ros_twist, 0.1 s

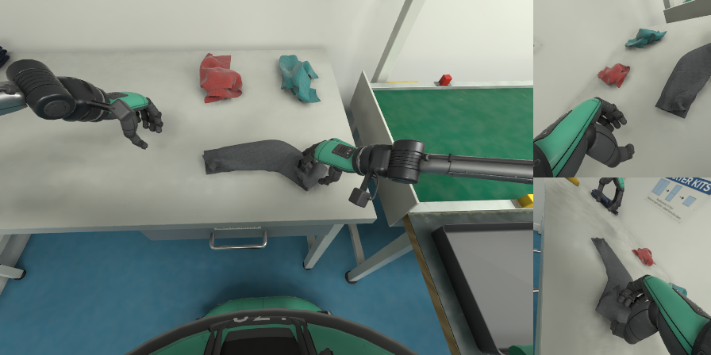R 441 -144 806, 15 16 -98, 69 69 22, 32, tips 15 23 124, 21 70 126, 4 71 125, -13 71 121, -28 73 110. L 508 242 895, 0 0 -100, -94 34 0, 36, tips 15 -21 124, 21 -72 125, 4 -73 125, -12 -73 122, -28 -75 109. Base. Head -3 52. Camera 117 -4 1308, 54 -3 -84, -5 -100 1

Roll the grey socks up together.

right_twist: {linear: {x: -0.001, y: -0.003, z: -0.032}, angular: {x: 0.00, y: 0.00, z: 0.00}}
right_gripper: {position: 0.032}
right_thumb: {thumb_x: 0.000, thumb_y: 0.000, thumb_z: 0.000}
right_index: {index_x: 0.000, index_y: 0.000, index_z: 0.000}
right_middle: {middle_x: 0.000, middle_y: 0.000, middle_z: 0.000}
right_ring: {ring_x: 0.000, ring_y: 0.000, ring_z: 0.000}
right_little: {little_x: 0.000, little_y: 0.000, little_z: 0.000}
left_twist: {linear: {x: 0.000, y: 0.000, z: 0.000}, angular: {x: 0.00, y: 0.00, z: 0.00}}
left_gripper: {position: 0.037}
left_thumb: {thumb_x: 0.000, thumb_y: 0.000, thumb_z: 0.000}
left_index: {index_x: 0.000, index_y: 0.000, index_z: 0.000}
left_middle: {middle_x: 0.000, middle_y: 0.000, middle_z: 0.000}
left_ring: {ring_x: 0.000, ring_y: 0.000, ring_z: 0.000}
left_little: {little_x: 0.000, little_y: 0.000, little_z: 0.000}
cmd_vel: {linear: {x: 0.000, y: 0.000}, angular: {z: 0.00}}
head: {pan: 0.00, tilt: 0.00}
